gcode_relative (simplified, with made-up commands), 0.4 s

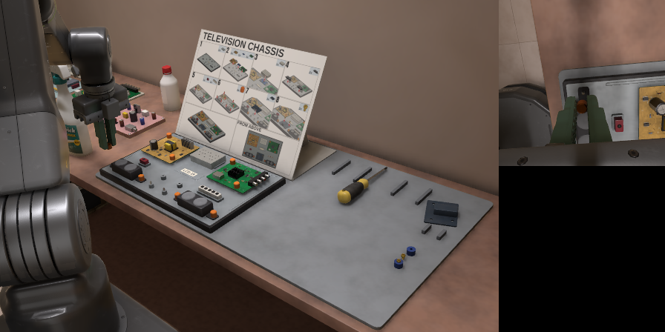R 415 400 789, 0 10 -100, 100 -1 0, 11. Base. Camera -167 -620 1355, 61 61 -50, 68 -73 -7

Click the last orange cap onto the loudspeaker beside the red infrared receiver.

G91 G1 X-0.8 Y1.1 Z-14.6 A0.0 B0.0 C0.0 S0.0
